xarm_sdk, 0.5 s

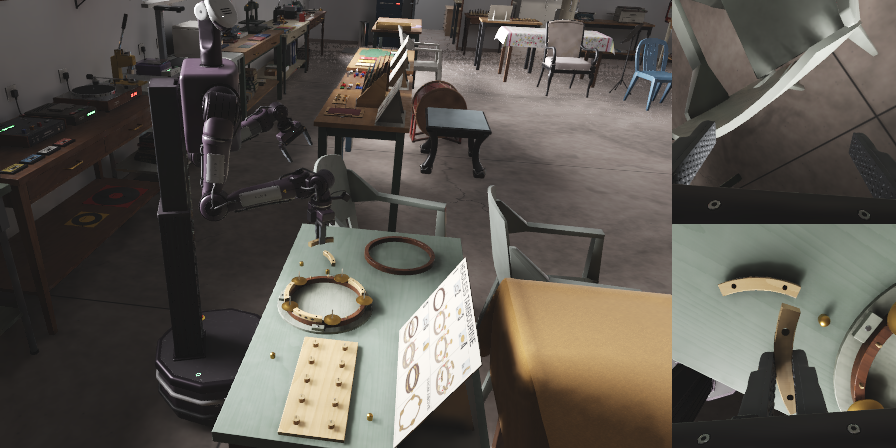R 372 -323 108, 0 1 -100, 28 -96 -1, 13. L 399 319 195, 46 13 -88, -78 -41 -47, 110. Base. Camera 62 -1893 973, 20 87 -45, 98 -21 3
right.set_servo_cartesian([371.7, -323.1, 107.9, -179.5, -0.2, 16.1])
right.set_gripper_position(103)
left.set_servo_cartesian([399.1, 319.3, 194.6, -151.9, -4.7, -65.1])
left.set_gripper_position(850)
base.move(0.0, 0.0, 0.0)

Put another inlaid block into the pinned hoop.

right.set_servo_cartesian([353.3, -396.5, 91.0, -179.9, 0.0, -2.1])
right.set_gripper_position(2)
left.set_servo_cartesian([399.2, 319.0, 194.7, -151.9, -4.6, -65.0])
base.move(0.0, -0.2, 0.0)
